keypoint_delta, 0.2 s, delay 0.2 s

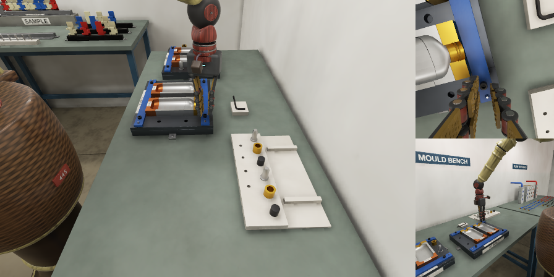R -10 402 594, 0 100 -6, 98 -1 -19, 17. Camera 481, 0 67 74, 100 1 0

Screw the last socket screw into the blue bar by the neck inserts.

R500501503509497464489502529
